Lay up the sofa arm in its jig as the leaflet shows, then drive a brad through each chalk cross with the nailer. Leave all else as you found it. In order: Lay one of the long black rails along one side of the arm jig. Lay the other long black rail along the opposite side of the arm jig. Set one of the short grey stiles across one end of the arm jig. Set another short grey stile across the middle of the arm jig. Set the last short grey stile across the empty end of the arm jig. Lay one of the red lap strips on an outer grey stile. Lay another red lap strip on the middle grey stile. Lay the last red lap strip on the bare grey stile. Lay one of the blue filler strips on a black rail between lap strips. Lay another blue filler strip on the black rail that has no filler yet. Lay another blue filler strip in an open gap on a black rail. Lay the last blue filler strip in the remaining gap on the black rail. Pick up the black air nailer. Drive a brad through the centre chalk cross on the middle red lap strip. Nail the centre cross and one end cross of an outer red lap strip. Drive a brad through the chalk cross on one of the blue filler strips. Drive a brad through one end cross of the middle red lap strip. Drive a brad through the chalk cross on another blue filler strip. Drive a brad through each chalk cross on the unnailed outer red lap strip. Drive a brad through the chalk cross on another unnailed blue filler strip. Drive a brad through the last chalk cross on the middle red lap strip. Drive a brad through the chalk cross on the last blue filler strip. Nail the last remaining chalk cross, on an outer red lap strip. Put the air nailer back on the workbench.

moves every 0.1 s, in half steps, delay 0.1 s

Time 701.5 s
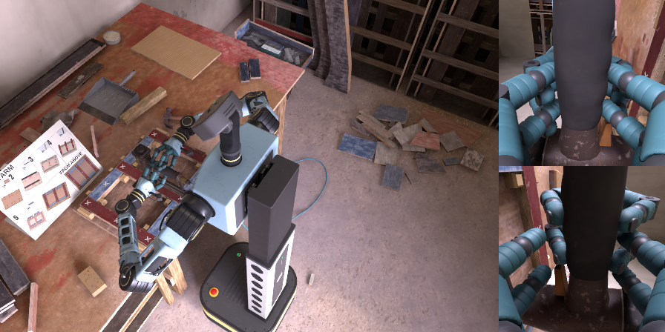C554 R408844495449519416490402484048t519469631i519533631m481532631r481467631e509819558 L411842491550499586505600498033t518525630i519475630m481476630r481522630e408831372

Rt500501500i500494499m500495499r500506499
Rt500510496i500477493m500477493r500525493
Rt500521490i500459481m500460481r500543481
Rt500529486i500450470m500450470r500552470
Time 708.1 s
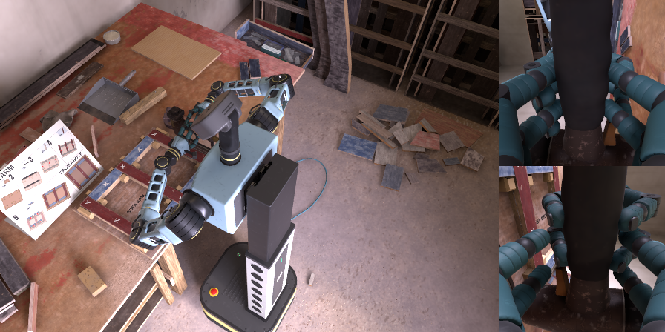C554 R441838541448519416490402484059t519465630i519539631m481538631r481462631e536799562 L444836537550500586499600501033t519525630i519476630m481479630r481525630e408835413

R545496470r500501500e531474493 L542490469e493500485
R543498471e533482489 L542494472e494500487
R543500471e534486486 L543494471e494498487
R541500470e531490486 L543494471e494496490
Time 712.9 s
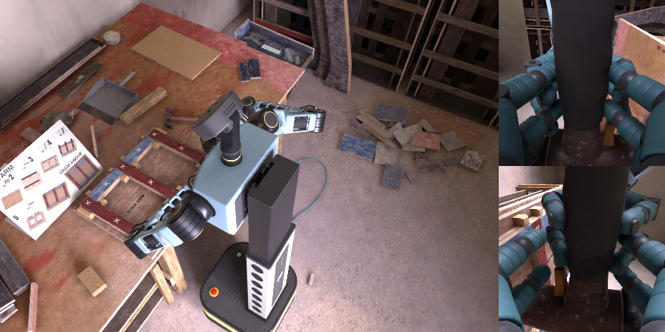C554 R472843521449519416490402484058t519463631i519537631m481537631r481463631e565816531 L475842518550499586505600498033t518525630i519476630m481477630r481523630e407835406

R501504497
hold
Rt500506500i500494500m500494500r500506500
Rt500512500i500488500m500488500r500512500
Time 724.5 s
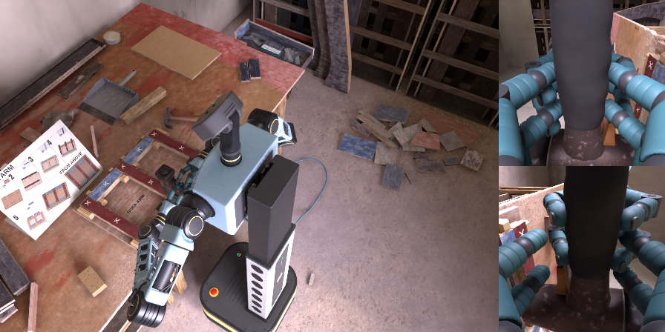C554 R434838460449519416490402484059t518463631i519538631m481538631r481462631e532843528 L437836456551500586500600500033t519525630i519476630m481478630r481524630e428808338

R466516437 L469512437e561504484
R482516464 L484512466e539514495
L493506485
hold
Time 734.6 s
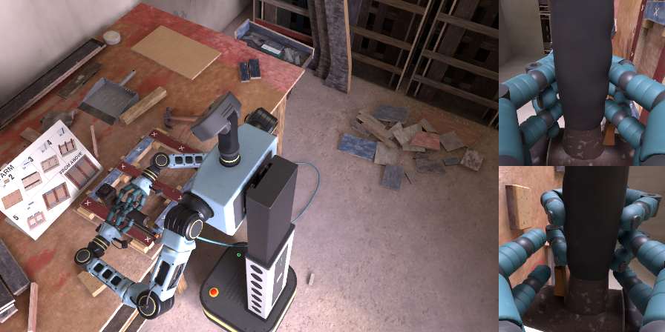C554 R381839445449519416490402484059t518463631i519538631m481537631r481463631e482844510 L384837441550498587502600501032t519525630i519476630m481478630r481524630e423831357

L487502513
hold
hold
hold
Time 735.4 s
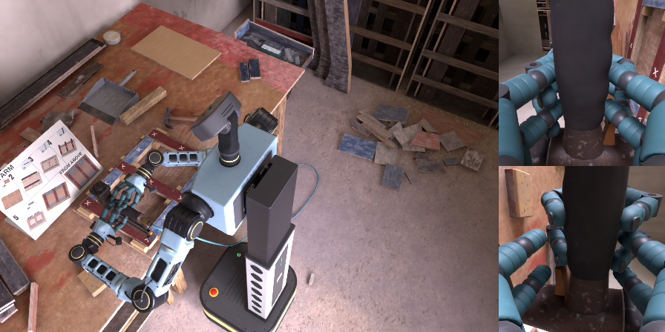C554 R378840447449519416490402484059t518463631i519538631m481537631r481463631e480843509 L381838444549498587502600501032t519525630i519476630m481478630r481524630e421832359

hold
hold
hold
R504508500 L504504500
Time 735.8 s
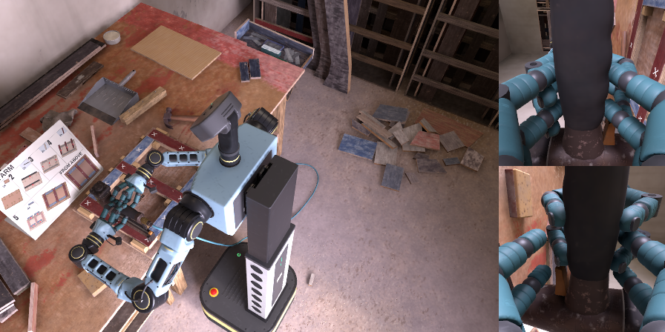C554 R378840447449519416490402484059t518463631i519538631m481537631r481463631e480843509 L381838444549498587502600501032t519525630i519476630m481478630r481524630e421832359

R506514499 L506512499
R506518499 L506516499498500497500
R506514499 L504516500496500493500
R506510499 L504514500493500488500
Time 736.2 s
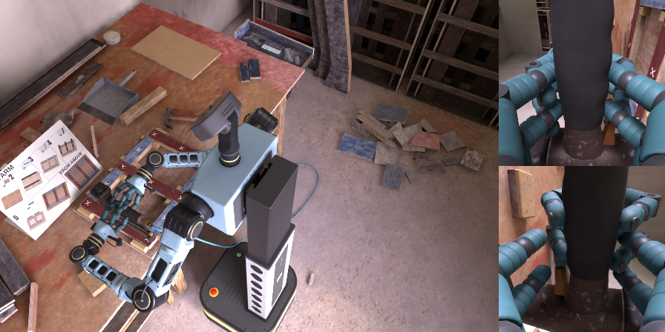C554 R378843447449519416490402484059t518463631i519538631m481537631r481463631e481844509 L381841443549498587503600500032t519525630i519476630m481478630r481524630e422832360

R506508499 L503518501492500486500
L503514501493500488500
R503504501
hold
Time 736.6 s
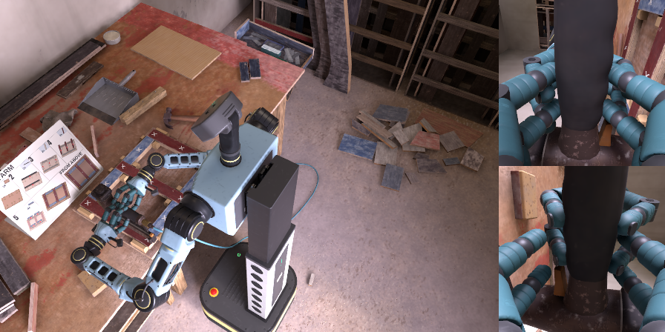C554 R379844447449519416490402484058t518463631i519537631m481537631r481463631e481844509 L381842443549498587508600498032t518525630i519476630m481476630r481522630e422833360

Rt500506500i500494500m500494500r500506500 L501506502
Rt500512500i500488500m500488500r500512500
Rt500512500i500488500m500488500r500512500
Rt500504500i500495500m500492500r500501500
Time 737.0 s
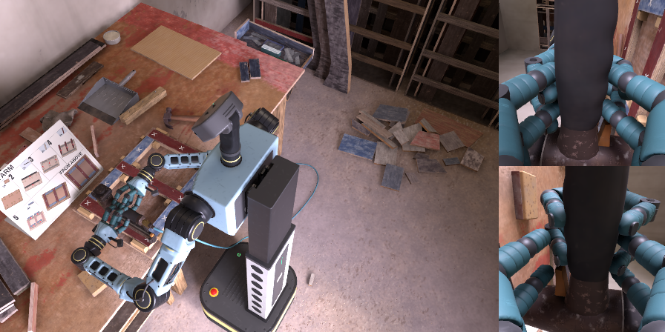C554 R379844447449519416490402484046t518471631i519533631m481532631r481468631e481844509 L382842443549498587508600498032t518525630i519476630m481476630r481522630e422833360

Rt500505498i500486497m500487497r500514497
Rt500516493i500467488m500469488r500534488
Rt500528486i500452474m500453474r500550474
Rt500526486i500450470m500451471r500551470
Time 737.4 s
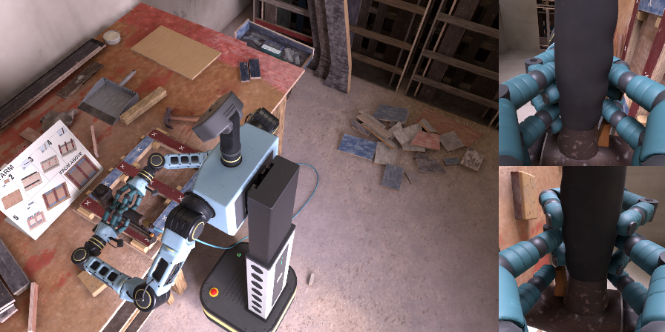C554 R379844447449519416490402484034t518479629i519529631m481528630r481472630e481844508 L382842443549498587507600498032t518525630i519476630m481476630r481522630e422833360

Rt500520491i500460481m500461481r500537482 L498502501
R500496504t500506498i500485496m500486496r500513496 L500496500497500499500
R500490504t500498501i500501500m500501500r500498500 L500484500503500505500
R500478504t500496501i500503500m500503500r500496500 L500470500505500509500
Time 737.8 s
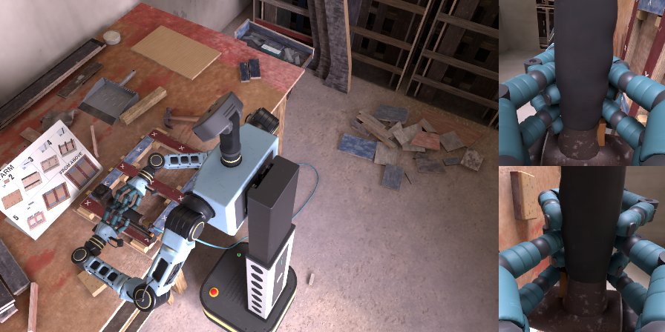C554 R378844447449519416490402484035t518480628i519531631m481530630r481469631e481844509 L381842444549498587506600499032t518525630i519476630m481477630r481523630e422833360

R499466506t500494501i500504500m500504500r500498500 L501458502506500510500
R490464511t500486502i500508500m500508500r500494500 L491458508
R478466518i500508500r500494500 L478460518
R451478535t501491501i500503500m500504500 L451470535e447494544
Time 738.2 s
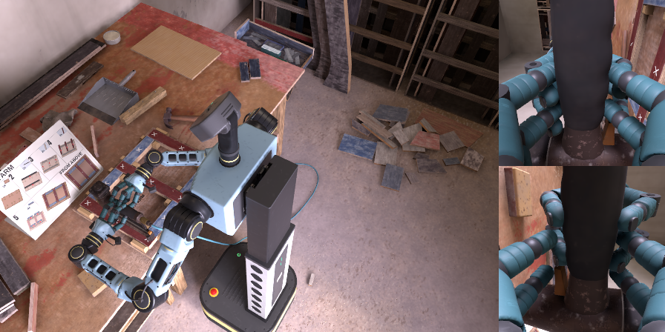C554 R376839448449519416490402483055t518467630i519538631m481537631r481463631e479843510 L379837445549498587502600501032t519525630i519476630m481478630r481524630e420832361

R424484552r500499500 L424478552e426494571
R402490562i500498500r500501500 L402484562e413488596
R398492567 L397488566e412482605
R419500555 L417496556e428478596
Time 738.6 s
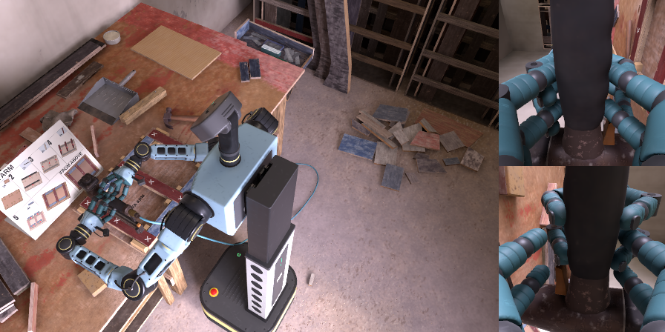C554 R361837457449519416490402484058t519464631i519538631m481538631r481462631e466833510 L365835453549497587502600501032t519525630i519476630m481478630r481524630e408831374

R444508539 L443504542
R473510521 L472504524
hold
hold
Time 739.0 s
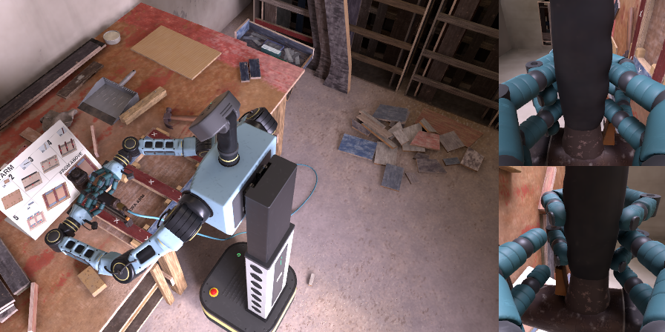C554 R354839462449519416490402484058t519464631i519537631m481538631r481462631e459826509 L357837459549498587502600501032t519525630i519476630m481478630r481524630e402829383

hold
hold
hold
hold
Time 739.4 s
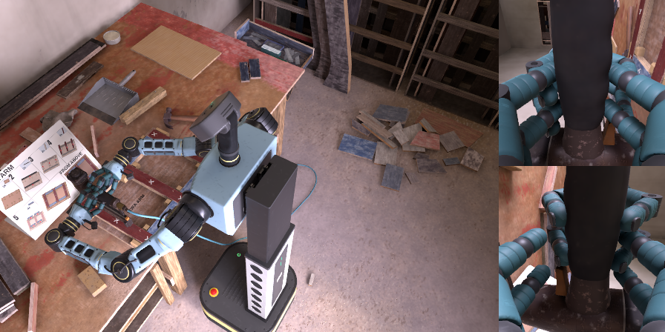C554 R353839462449519416490402484058t519464631i519537631m481538631r481462631e459825509 L356837459549498587502600501032t519525630i519476630m481478630r481524630e401829383

hold
R509496499
hold
hold
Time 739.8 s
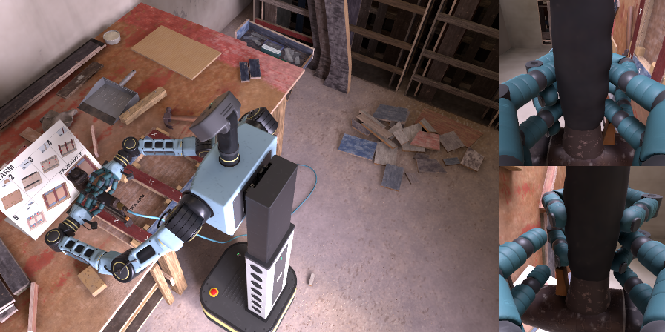C554 R354839462449519416490402484058t519464631i519537631m481538631r481462631e459826509 L356837459549498587502600501032t519525630i519476630m481478630r481524630e402829383

hold
hold
B501500500
B509500500
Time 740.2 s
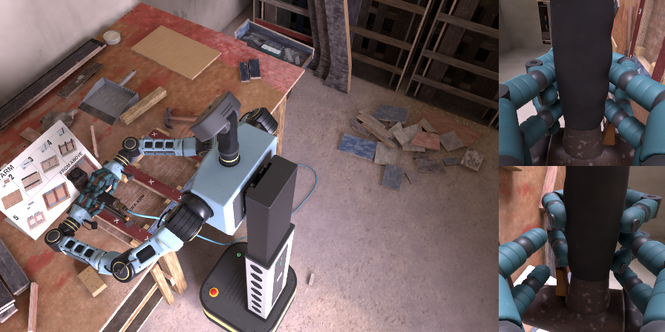C554 R354839462449519416490402484058t519464631i519537631m481538631r481462631e459826509 L356837459549498587502600501032t519525630i519476630m481478630r481524630e401829383

B520500501
B529500501
B530500501
B522500500
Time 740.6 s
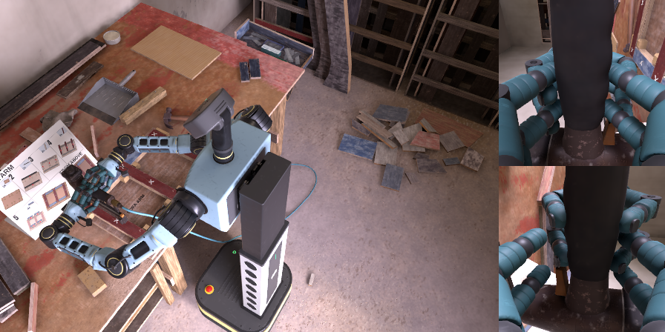C554 R344839468449519416490402484058t519464631i519537631m481538631r481462631e450825514 L347837464549498587503600501032t519525630i519476630m481478630r481524630e392828389

hold
hold
hold
hold
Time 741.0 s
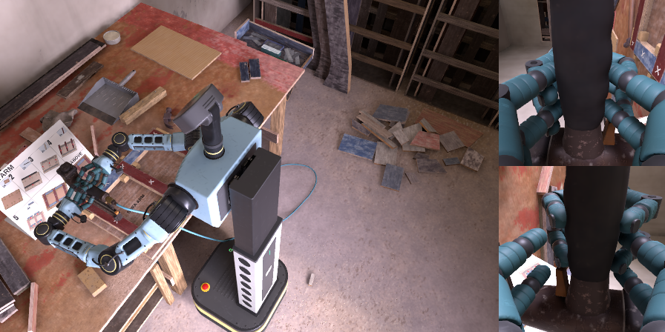C554 R344838468449519416491402483058t519464631i519537631m481538631r481462631e449826516 L347836464549498587502600502032t519525630i519476630m481478630r481524630e391829389

hold
hold
hold
hold
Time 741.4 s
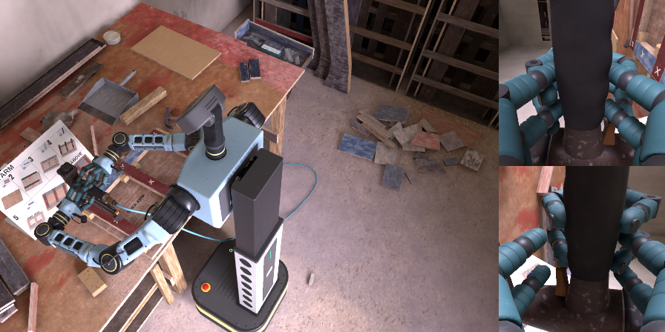C554 R342839469449519416490402484058t519464631i519537631m481538631r481462631e448826516 L345837465549498587503600501032t519525630i519476630m481478630r481524630e391829390

hold
hold
hold
hold
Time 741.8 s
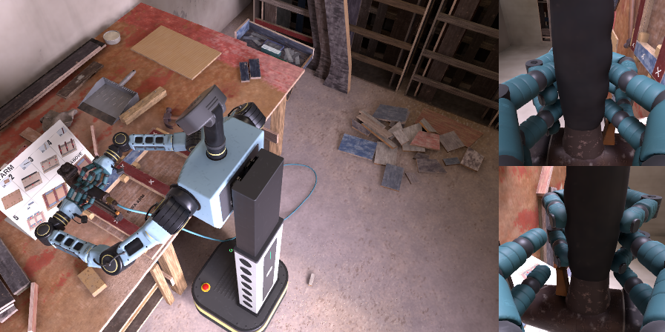C554 R343839469449519416490402484058t519464631i519537631m481538631r481462631e448826516 L346837465549498587502600501032t519525630i519476630m481478630r481524630e391829390

Lr500451467
hold
R509506499 L509502499
R509520499 L509516499
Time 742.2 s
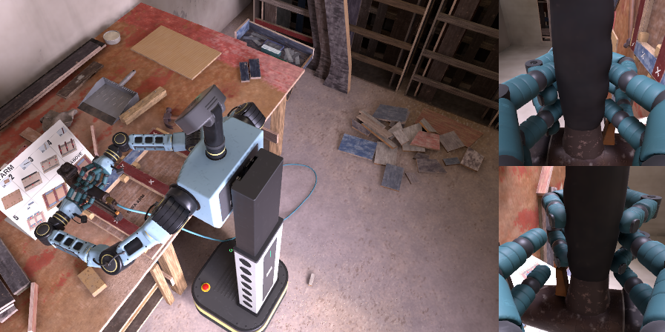C554 R343839469449519416490402484058t519464631i519537631m481538631r481462631e449826516 L346837465549498587502600501032t519525630i519476630m481478630r481524630e391829390

R509524499 L509526499499500498500
R507520500 L507524500496498493500
R507512500 L505518501494498490500
R509508499 L505516501490500487500
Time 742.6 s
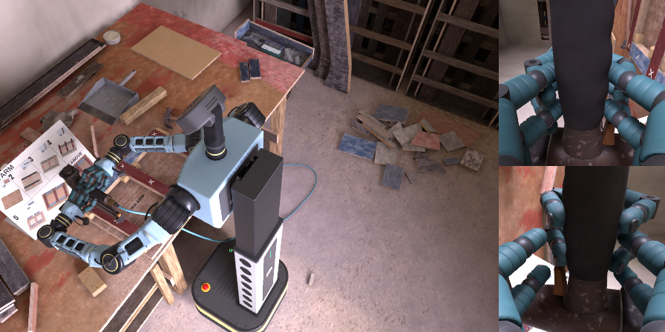C554 R343843469449519416490402484058t519464631i519537631m481538631r481462631e449826515 L346841465548497588505600500032t518525630i519476630m481478630r481524630e391830391

R506506499 L504516500491500489500
L503510501
hold
Rt500503500i500498500m500497501r500502500
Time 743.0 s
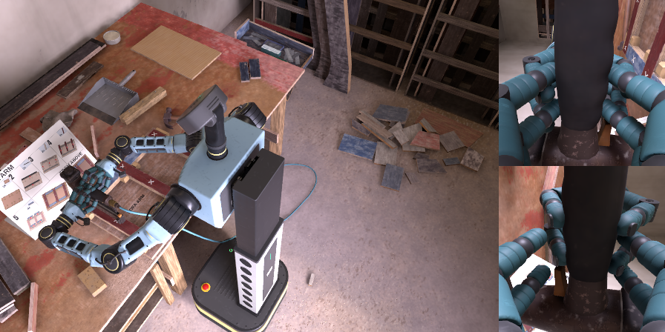C554 R344844468449519416490402484057t519464631i519537631m481538631r481462631e448826514 L347842465548498588508600498032t518525630i519476630m481476630r481522630e391829391

Rt500512500i500488500m500488500r500512500
Ri500488500m500488500 Lr499454468
R503500501t500510500i500488500m500488500r500508500
Ri500501500m500499500r500499500
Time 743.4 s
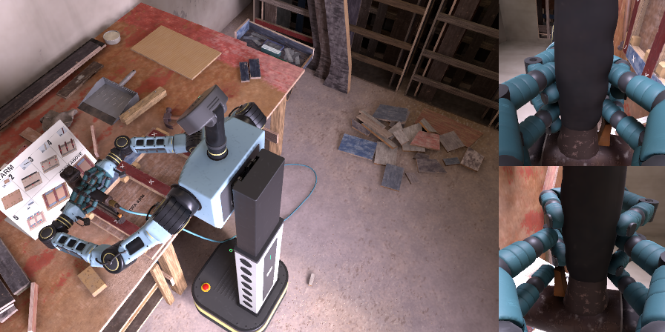C554 R344844468449519416490402484040t519475631i519531632m481530631r481466631e448826514 L347842465548498588508600498032t518525630i519476630m481476630r481522630e391830391

Rt500503499i500491498m500492498r500509498
Rt500514495i500472491m500474491r500528492
Rt500526488i500454478m500456478r500546479
Rt500528486i500452473m500453474r500549475
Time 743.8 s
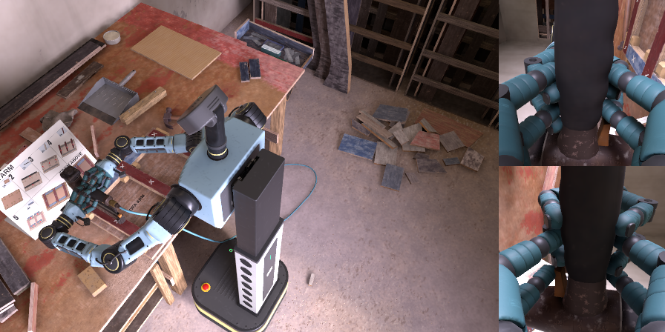C554 R344844468449519416490402484033t519479629i519528631m481527630r481473630e448826514 L347842465548498588507600498032t518525630i519476630m481476630r481522630e391830391

R502498503t500513496i500477493m500477493r500520494 L500498500496500498500
R500492504t500498501i500502500m500502500r500494501 L500488500502500503500
R500480504t500496501i500504500m500504500r500492501 L500474500505500509500
R502468503t500494500i500505500m500505500r500493500 L503460501506500510500
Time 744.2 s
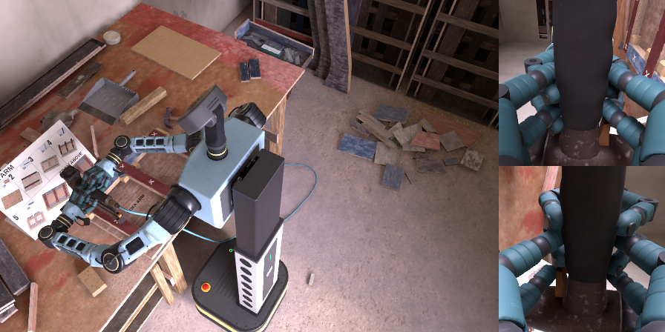C554 R343843468449519416490402484038t519478630i519532631m481530631r481466631e448826515 L346841465548498587505600500032t518525630i519476630m481477630r481523630e391830391

R509464511t500485501i500509500m500509501r500491500 L510456508
R518466522i500506500m500507501r500491500 L518458522
R537476545i500503500m500504500r500496500 L535468546
R554486573r500503500 L552480574
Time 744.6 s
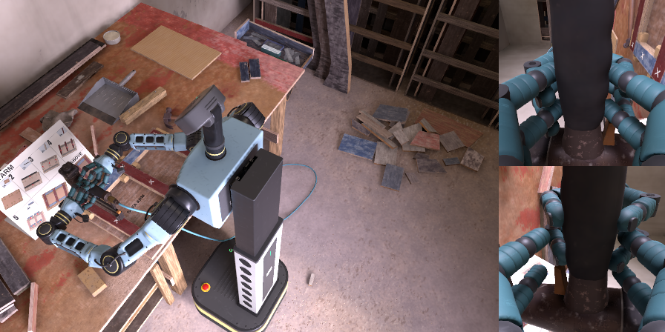C554 R345838472449520416490402483058t519464631i519538631m481537631r481457631e451828518 L348836468548498588502600501032t519525630i519476630m481478630r481524630e392830390

R565494594i500499500r500506500 L565488594e515522521
R568496604r500505500 L568490604e516522526
R561504592 L561500592e513518529
R547514570 L549510569502500503500
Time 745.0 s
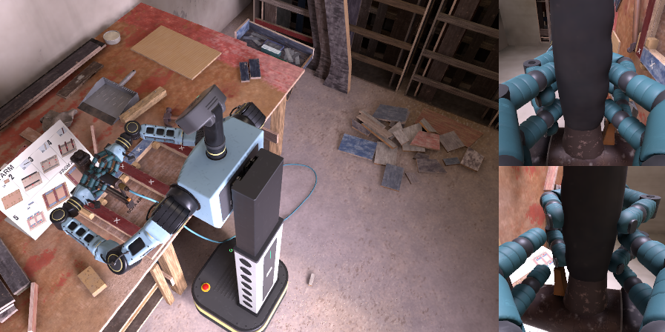C554 R354838487449519416490402483059t519463631i519537631m481537631r481462631e460834526 L357836484548498587503600501032t519525630i519476630m481478630r481524630e395834393

R531516542 L532510541
L517506520
R509504506
hold
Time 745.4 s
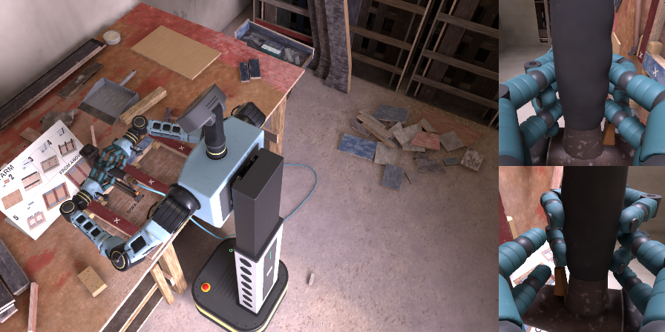C554 R358840492449519416490402484058t519463631i519537631m481537631r481463631e462835528 L361838489548498587502600501032t519525630i519476630m481478630r481524630e396836395

hold
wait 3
L506492499
hold
hold
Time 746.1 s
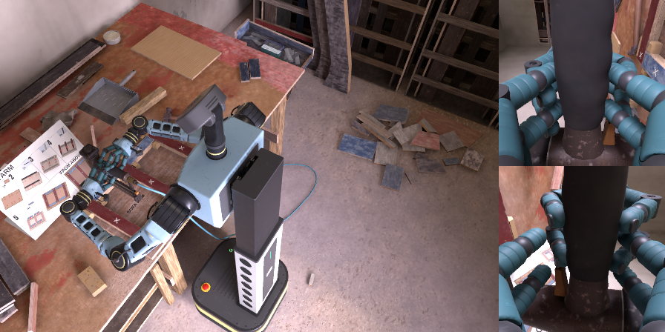C554 R358840492449519416490402484058t519463631i519537631m481537631r481463631e462835528 L361838489548498587502600501032t519525630i519476630m481478630r481524630e397836395

hold
R505506501 L505504501
R504514502 L504512502
R504516502 L504518502498500497500
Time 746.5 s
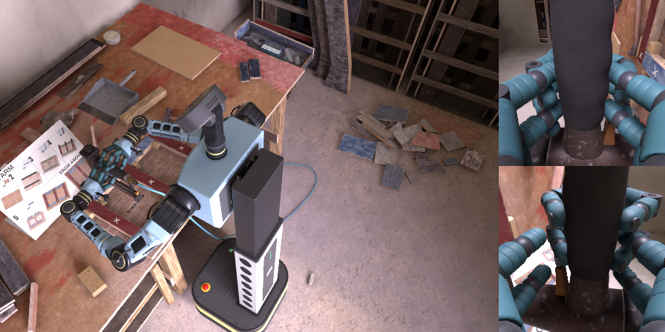C554 R358841493449519416490402484058t519463631i519537631m481537631r481463631e462835528 L361839489548498588502600501032t519525630i519476630m481478630r481524630e397836395

R504514500 L503516501496500493500
R506510499 L504514500493500488500
R506508499 L504518500492500486500
R504506500 L503516501493500488500
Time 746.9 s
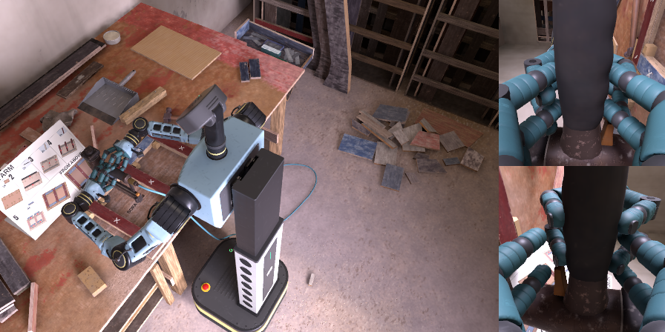C554 R358843492449519416490402484058t519463631i519537631m481537631r481463631e462835528 L361842489548498588507600499032t518525630i519476630m481477630r481523630e397836396

L503510501
hold
Rt500506500i500494500m500494500r500506500
Rt500512500i500488500m500488500r500512500
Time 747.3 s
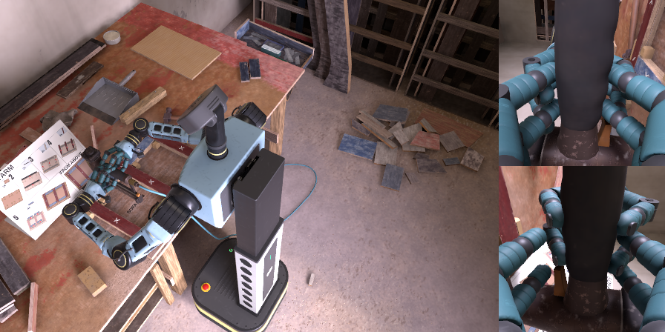C554 R358844492449519416490402484056t519464631i519536631m481537631r481464631e462835528 L361842489548497588508600499032t518525630i519476630m481476630r481522630e397836397

Rt500512500i500488500m500488500r500512500
Rt500504500i500492500m500492500r500501500
Rt500505498i500486496m500488497r500515496
Rt500516494i500468488m500470489r500534488
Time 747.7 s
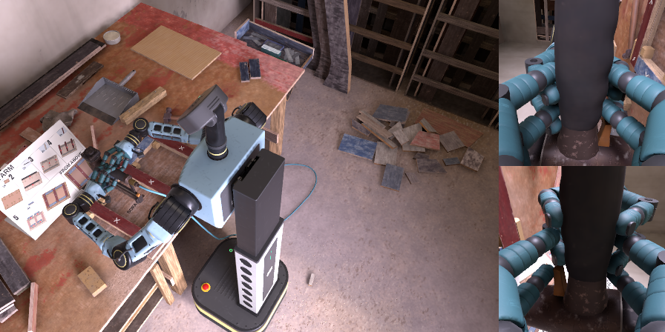C554 R358844492449519416490402484039t519475631i519530632m481529631r481466632e462835528 L361842489548497588508600499032t518525630i519476630m481476630r481522630e397836397

Rt500528487i500453474m500454475r500551474
Rt500528486i500451470m500452471r500551471
Rt500521491i500460481m500462482r500538483 L500502500
R502496503t500507498i500485496m500486496r500513496 L500494500498500501500i499545472m499549465r499454469
R500490504t500498501i500501500m500501500r500498500 L500484500501500506500
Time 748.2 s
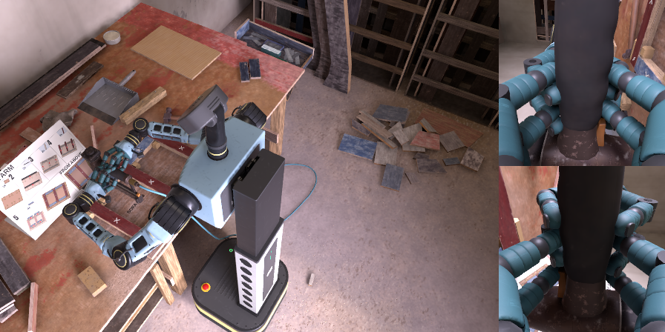C554 R358844492449519416490402484033t519479629i519528631m481527630r481473630e462835528 L361842489548498588508600499032t518525630i519476630m481476630r481522630e397836397

R500478504t500496501i500503500m500503500r500496500 L500470500505500509500
R503466505t500494501i500504500m500504500r500498500 L503458501505500509500
R510464513t500487501i500508500m500508500r500494500 L512458512504500507500
R521468527r500494500 L523462526i499545473m499546466r499452468
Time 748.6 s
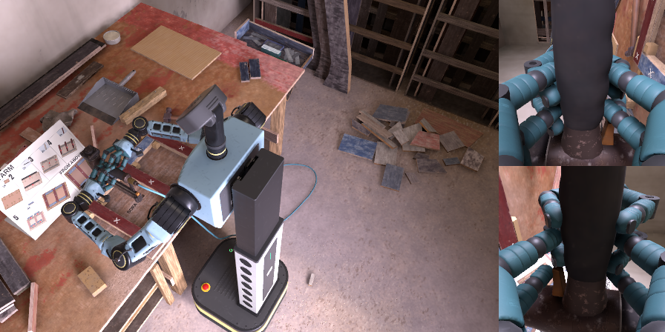C554 R357841493449519416490402484043t519474630i519532631m481531631r481465631e462835529 L361839489548498588503600501032t519525630i519476630m481478630r481524630e397836396

R541480555t499492501i500504500m500504500r500495500 L541474555i499545473m499546466r499452468
R556490581r500501500 L556484581i499545473m499546466r499452468e505508535
R565496599 L565488599i499545473m499546466r499452468
R567500602t500499500 L567494602i499545473m499546466r499452468
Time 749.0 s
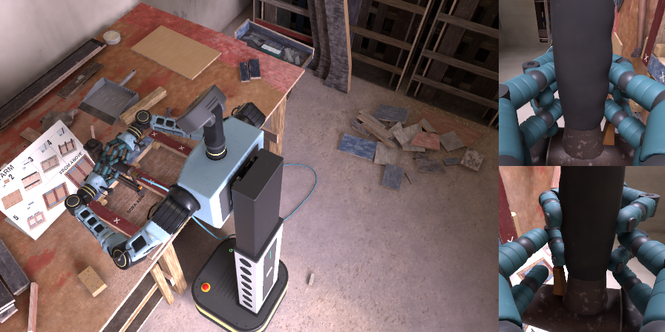C554 R363838502449519416490402483058t518464631i519538631m481537631r481461631e468836534 L367836498548498588502600501032t519525630i519476630m481478630r481524630e398837400

R557508585 L557500585i499545473m499546466r499452468
R544514560e525496529 L544510560i499545473m499546466r499452468
R525514534 L525510534i499545473m499546466r499451468
R513508513 Li499545473m499546466r499451468
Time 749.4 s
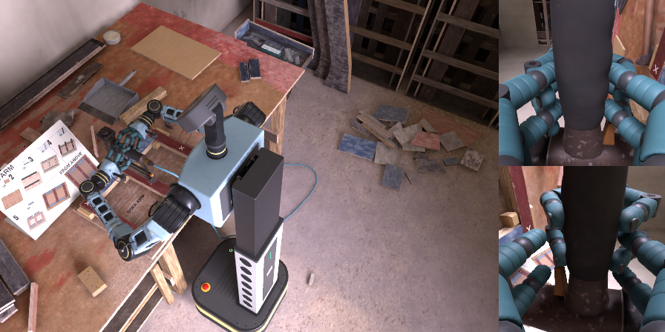C554 R372839516449519416490402484059t518463631i519538631m481537631r481463631e473837539 L375837512548498587502600501032t519525630i519476630m481478630r481524630e400839407

Li499545473m499546466r499451468
Li499545473m499546466r499451468
Li499545473m499546466r499451468
Li499545473m499546466r499451468
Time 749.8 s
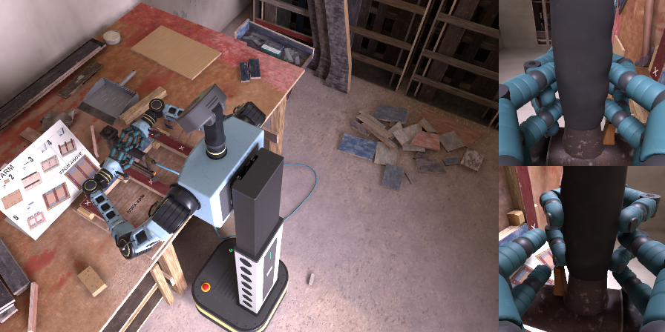C554 R372840517449519416490402484059t518463631i519538631m481537631r481463631e474836540 L375838513548498588502600501032t519525630i519476630m481478630r481524630e400839407

Li499545473m499546466r499451468
Li499545473m499546466r499451468
R501498495 L502494496i499545473m499546466r499451468
Li499545473m499546466r499451468
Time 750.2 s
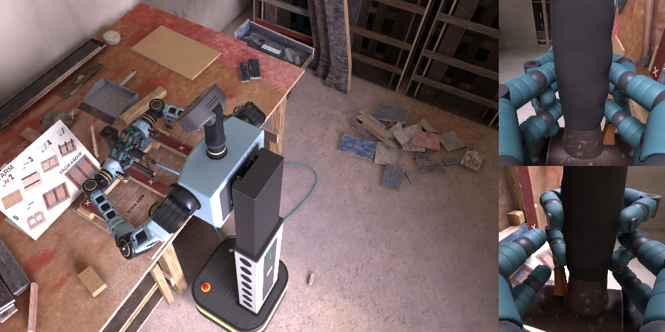C554 R372840517449519416490402484059t518463631i519538631m481537631r481463631e474836540 L375838513548498588502600501032t519525630i519476630m481478630r481524630e400839407

Li499545473m499546466r499451468
Li499545473m499546466r499451468
R503498498 Li499545473m499546466r499451468
L503494498i499545473m499546466r499451468
Li499545473m499546466r499451468
Li499545473m499546466r499451468
R503504498 L502500496i499545473m499546466r499451468
R503512498 L504508495502498503500i499545473m499546466r499451468
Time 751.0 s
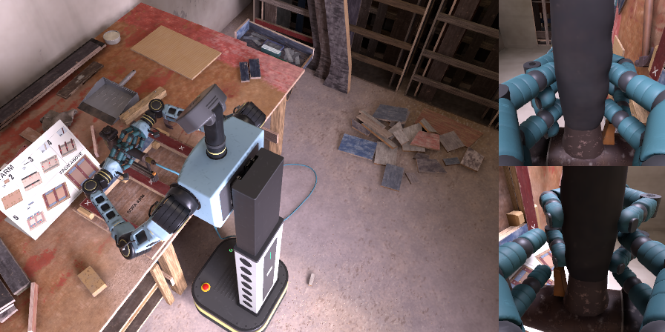C554 R372840517449519416490402484059t518463631i519538631m481537631r481463631e474836539 L375838513548498588502600501032t519525630i519476630m481478630r481524630e400839407

R503516498 L504514495500498500500i499545473m499546466r499451468
R505516497 L503516498497498495500i499545473m499546466r499451468
R505512497 L503516498495498489500i499545473m499546466r499451468
R505510497 L502518499492500486500i499545473m499546466r499452468
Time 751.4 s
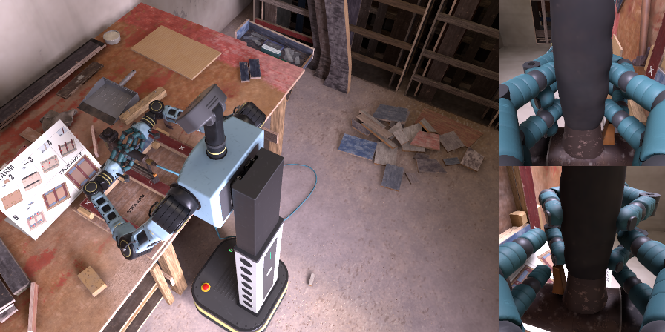C554 R372843516449519416490402484059t518463631i519538631m481537631r481463631e474837539 L375841513547498588504600500032t519525630i519476630m481478630r481524630e401840407

L502516499493500488500i499545473m499547465r499452467
hold
R502502499 Li499545473m499548465r499454469
Rt500502500i500498499m500497500r500502500 Li499545473m499549465r499454469
